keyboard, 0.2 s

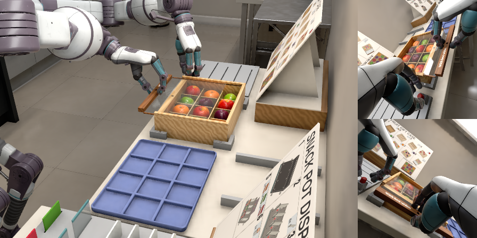R -79 575 1183, 38 91 -17, 86 -41 -29, 15, tips 22 38 153, 35 73 155, 10 73 155. L 26 587 1347, 0 100 0, -45 0 89, 23, tips 21 -36 153, 34 -80 155, 9 -80 154. Base. Camera 1459, -1 50 86, 100 1 0

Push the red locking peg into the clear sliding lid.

R> d28 s9 x15 L> f11 x1
